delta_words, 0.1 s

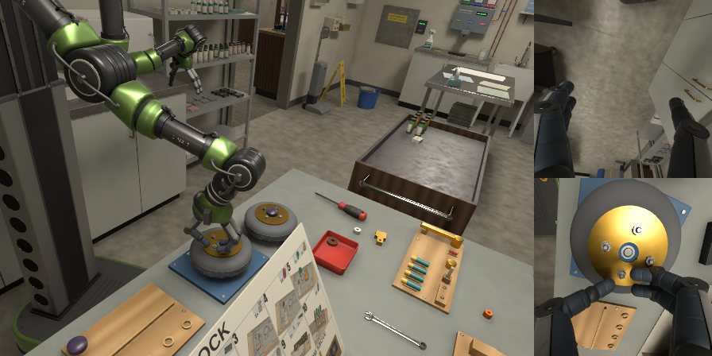R -59 567 620, 7 100 -1, 98 -7 -17, 18, tips 0 -18 129, 12 17 131, -12 17 130. L -309 454 1500, 7 99 12, -92 1 40, 126, tips 0 75 145, 12 -74 147, -12 -74 147. Base. Camera 648, 6 50 86, 99 -12 0

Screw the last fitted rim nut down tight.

R right 4 up 1 away 2 tipnear 2 ccw 37 tipleft 2 close 1t500499500i500500500m500499500 L right 0 tipaway 0 B500500500
